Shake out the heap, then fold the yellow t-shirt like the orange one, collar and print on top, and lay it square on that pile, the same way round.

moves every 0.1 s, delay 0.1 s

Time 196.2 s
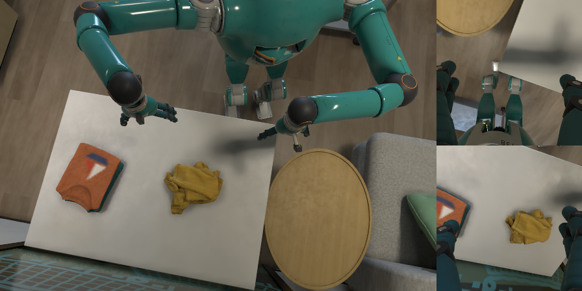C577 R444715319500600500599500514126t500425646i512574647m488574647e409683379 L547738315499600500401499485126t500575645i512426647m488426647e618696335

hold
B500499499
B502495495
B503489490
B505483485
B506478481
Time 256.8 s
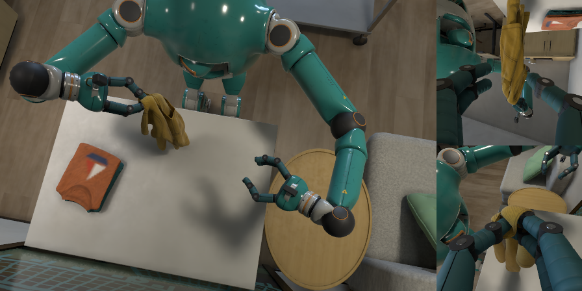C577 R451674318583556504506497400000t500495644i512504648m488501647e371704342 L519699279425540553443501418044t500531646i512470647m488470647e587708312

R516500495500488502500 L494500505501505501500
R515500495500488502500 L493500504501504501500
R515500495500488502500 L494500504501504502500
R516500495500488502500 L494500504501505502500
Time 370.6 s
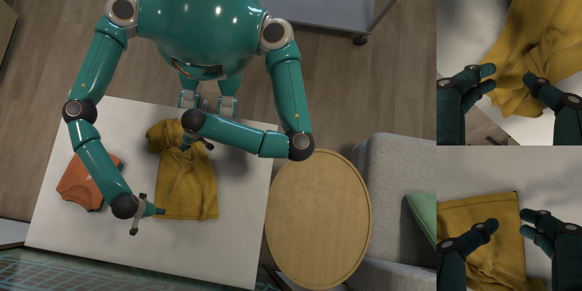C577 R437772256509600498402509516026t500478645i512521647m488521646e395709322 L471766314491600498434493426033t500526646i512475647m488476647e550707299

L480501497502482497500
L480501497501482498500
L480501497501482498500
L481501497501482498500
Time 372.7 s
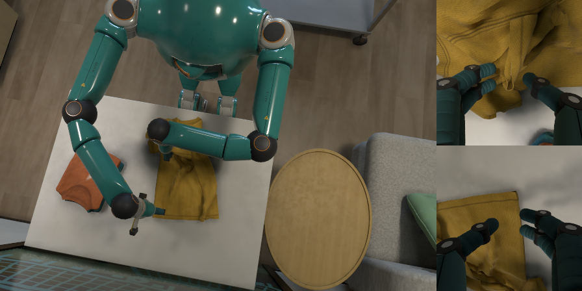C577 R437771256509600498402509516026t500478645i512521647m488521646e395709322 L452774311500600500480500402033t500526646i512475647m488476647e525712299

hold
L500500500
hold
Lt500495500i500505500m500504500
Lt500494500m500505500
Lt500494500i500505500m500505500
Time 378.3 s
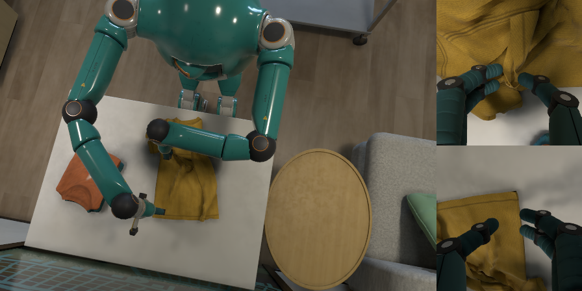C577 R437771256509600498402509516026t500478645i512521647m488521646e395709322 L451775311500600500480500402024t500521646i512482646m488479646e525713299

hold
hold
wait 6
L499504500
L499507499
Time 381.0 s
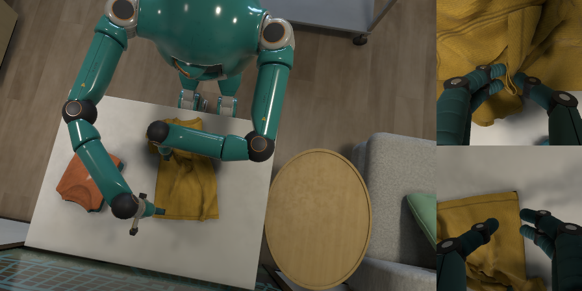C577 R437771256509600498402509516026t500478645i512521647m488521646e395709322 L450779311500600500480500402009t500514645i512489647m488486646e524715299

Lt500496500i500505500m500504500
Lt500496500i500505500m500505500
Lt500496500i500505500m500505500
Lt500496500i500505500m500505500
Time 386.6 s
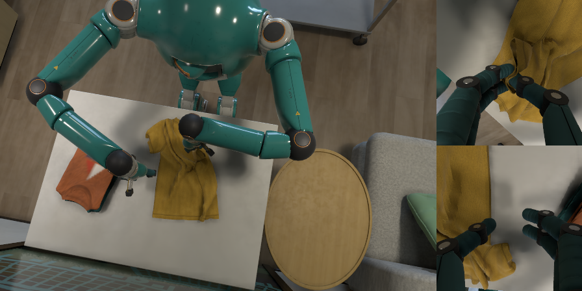C577 R427769287500600499400500496033t500474645i512524647m488525646e371704336 L477762311500600500423500437000t500507646i512498647m488496647e550704299

R497501531501494500500 L525501500500519500500
R499501531500494499500 L525503500500519500500
R501502531500494498500e486495515 L524507500501519499500
R501503531500494497500 L524510500501519499500
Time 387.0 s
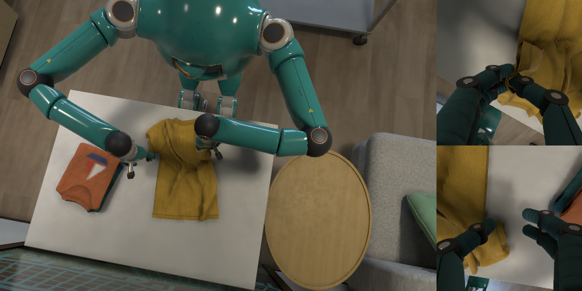C577 R426769301501600499401501487033t500474645i512524647m488525646e364703342 L488763311500600500408500461000t500506646i512498647m488496647e561704301

R501505530500494497500 L523512500500518500500
R501507529500494498500 L522513500500518500500
R502506525500495498500 L519513500500516500500
R502505521500496498500 L516512499500513500500
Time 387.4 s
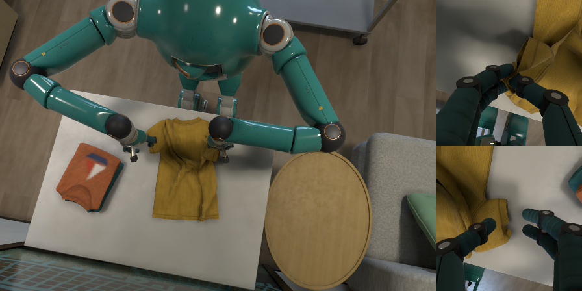C577 R426771314505600499402504479033t500474645i512524647m488525646e358702349 L498768311500600500401500487000t500506646i512498647m488496647e571706305

R502504515500497498500 L511510499500509500500
R502503510 L508507500500506500500
hold
hold
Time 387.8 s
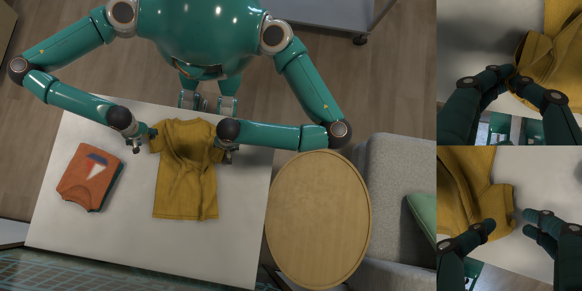C577 R427773320507600499403506475033t500474645i512524647m488525646e356703352 L502772311500600500400500499000t500506646i512498647m488496647e577708307

hold
hold
R500503500500499500500
R500506500
R500511500501499500500
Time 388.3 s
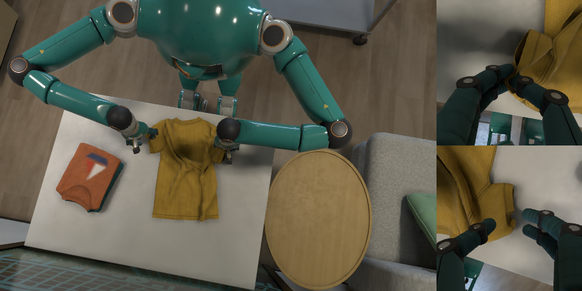C577 R427774320507600499403507475033t500474645i512524647m488525646e356703352 L502772311500600500400500499000t500506646i512498647m488496647e577708308

R500513500
R500515500501499500500
R499515500501499500500
R499515500501499500500
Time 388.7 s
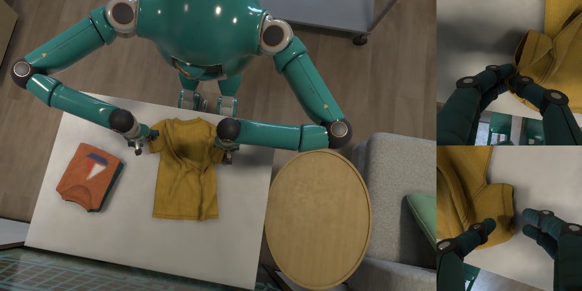C577 R427779320507600500404507473033t500474645i512524647m488525646e356706351 L502772311500600500400500499000t500506646i512498647m488496647e577708308

R500514500
R500512500501499501500
R500508500
R500504500
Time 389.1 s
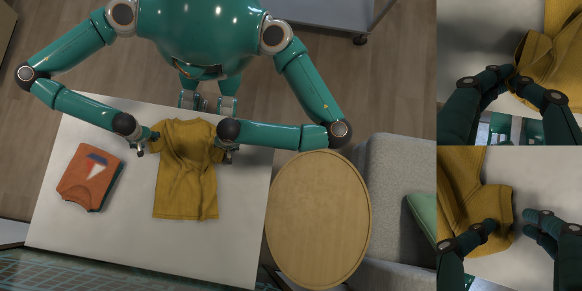C577 R427785320506600502404507472033t500474645i512524647m488525646e357710350 L502771311500600500400500499000t500506646i512498647m488496647e577708308

hold
hold
R500502500
R500503500
R500503500
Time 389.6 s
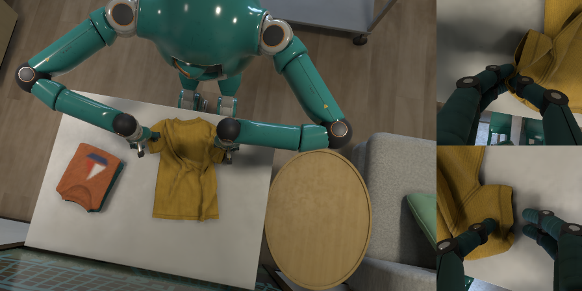C577 R427786320506600502404507472033t500474645i512524647m488525646e357710350 L502771311500600500400500499000t500506646i512498647m488496647e577708308

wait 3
R500501500m500500501
R500503500
hold
Ri500501500
R500503500500500499500
hold
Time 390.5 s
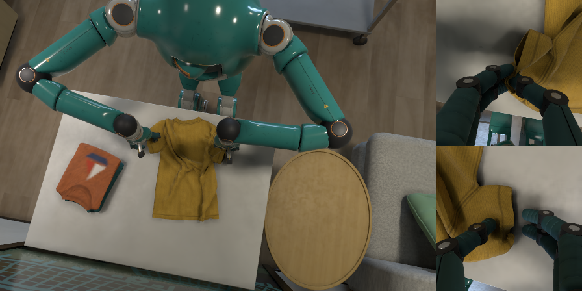C577 R427786320506600502404506472032t500474645i512524646m488524646e357711350 L502772311500600500400500499000t500506646i512498647m488496647e577708308

hold
Rt500504500i500497500m500497501
R501503500t500505500i500496500m500496500
Rt500505500i500496500
R502503500t500505500i500496500m500496500
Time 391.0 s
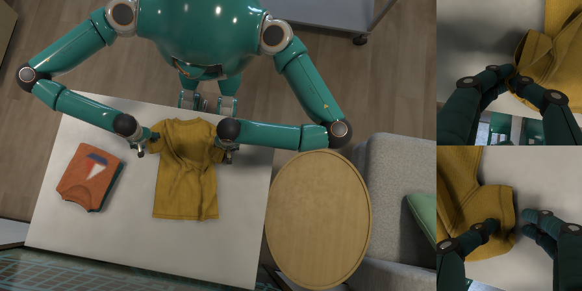C577 R427786320506600502404506472028t500477645i512522646m488523646e357711350 L502772311500600500400500499000t500506646i512498647m488496647e577708308

Rt500505500i500496500m500496500
Rt500505500i500496500m500496501
Rt500505500i500496500
Rt500505500i500496500m500497501
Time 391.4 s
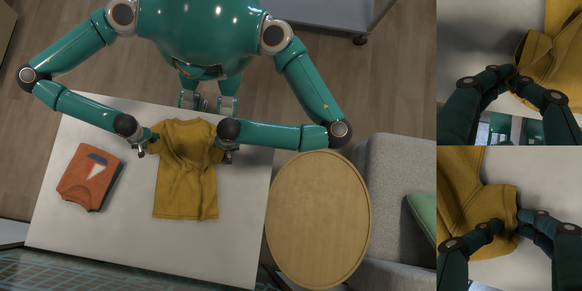C577 R427786320506600502404506472019t500483645i512518646m488520646e357711350 L502772311500600500400500499000t500506646i512498647m488496647e577708308

Rt500505500i500496500m500496500
Rt500505500i500496500m500495500
Rt500505500i500496500
Rt500505500i500496500m500496500
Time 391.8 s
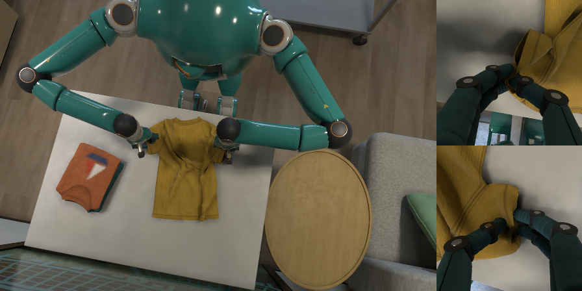C577 R427786320506600502404506472009t500489646i512514646m488517646e357711350 L502772311500600500400500499000t500506646i512498647m488496647e577708308

R500502501t500505500i500496500m500496500
Rt500505500i500495500
Rt500505500i500495500m500496500
Rt500501500i500495500m500496501
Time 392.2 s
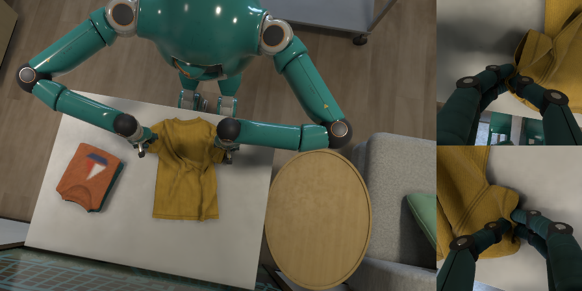C577 R428786320507600502404507472001t500493646i512510647m488513646e357711350 L502771311500600500400500499000t500506646i512498647m488496647e577708308

Rt500500499i500493499m500496500
Ri500493499m500494500
Ri500492499m500494499
Rm500494500
Rm500494500
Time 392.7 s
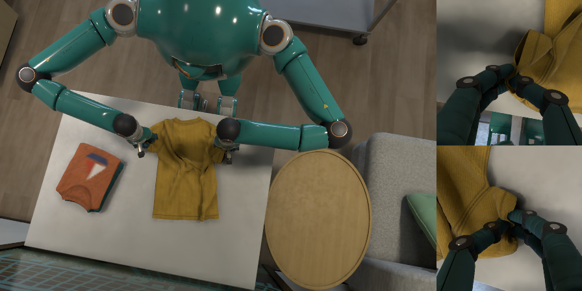C577 R427786320507600502404507472000t500491646i512506648m488508647e357711350 L502771311500600500400500499000t500506646i512498647m488496647e577708308

Rt500502499i500497498m500493499
Rt500507497i500493497m500494498
Rt500520490i500483492m500486493
Rt500530482i500475486m500478487
Rt500533479i500473484m500475485
Rt500532479
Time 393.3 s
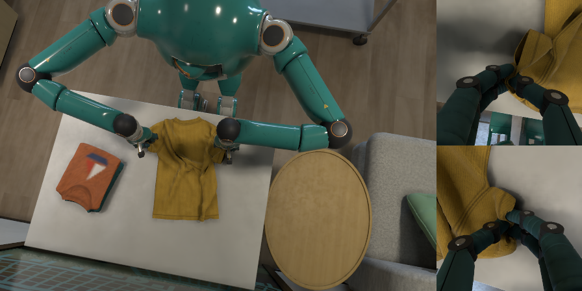C577 R427786320507600502404507472000t500492646i512503647m488505647e357711350 L502771311500600500400500499000t500506646i512498647m488496647e577708308

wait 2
R501502501
Re502498498
R501502501
R501502501
hold
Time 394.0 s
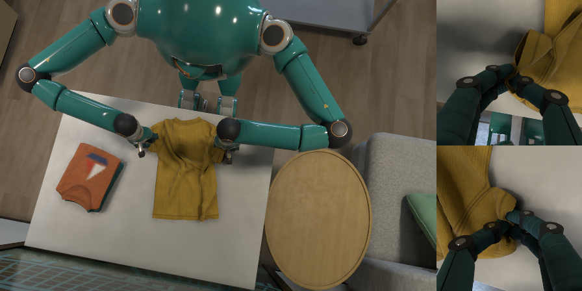C577 R428786320507600502404507472000t500492646i512503647m488505647e358710350 L502771311500600500400500499000t500506646i512498647m488496647e577707308

R501502501
hold
R501502501
hold
R502502501
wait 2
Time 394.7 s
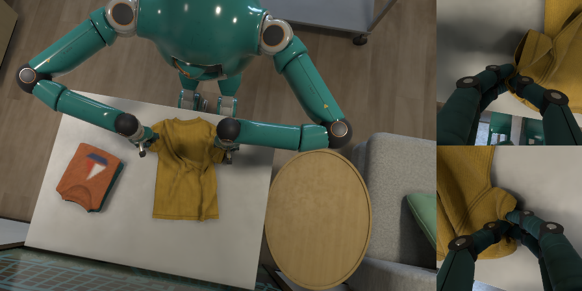C577 R428786320507600502404507472000t500492646i512503647m488505647e358710349 L502771311500600500400500499000t500506646i512498647m488496647e577708308

hold
L502501500500501500500
L505503500500503501500
R500501500 L509505500500504502500
R500500500 L512506500500506503500
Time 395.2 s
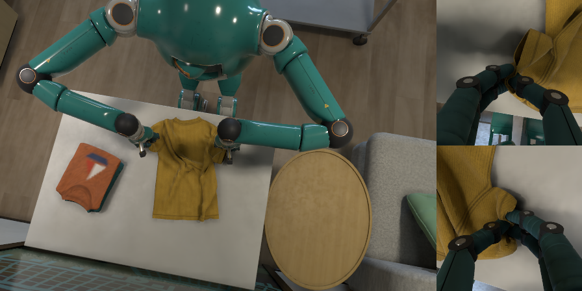C577 R428786320507600502404507472000t500492646i512503647m488505647e358710349 L503772311499600500400499501000t500506645i512498647m488496647e578708308

R500499500 L515507500500508504500
R500498500 L517507500500508504500e523495516
R500498500 L519508500500509504500
R500498500 L519508500500509504500
